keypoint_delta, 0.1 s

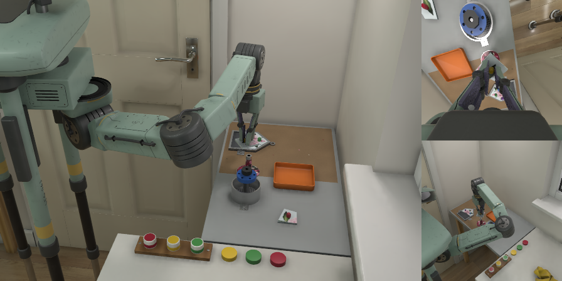R 100 741 1182, 0 100 -1, -91 0 42, 10. Base. Camera 883, 0 54 84, 100 0 0

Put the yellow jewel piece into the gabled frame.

R497502558498500512502500492 B500500500
